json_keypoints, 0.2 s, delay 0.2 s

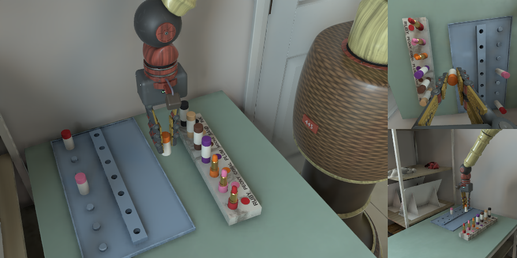R 614 -14 922, 1 -1 -100, 100 -5 1, 21. Base. Camera 799 549 1480, -31 -68 -67, -91 42 0
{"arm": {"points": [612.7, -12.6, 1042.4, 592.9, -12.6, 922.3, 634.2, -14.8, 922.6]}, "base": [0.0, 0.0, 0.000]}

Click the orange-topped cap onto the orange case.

{"arm": {"points": [535.4, 28.0, 1049.6, 525.2, 28.0, 929.6, 545.2, 26.9, 929.6]}, "base": [0.1, 0.1, 0.000]}
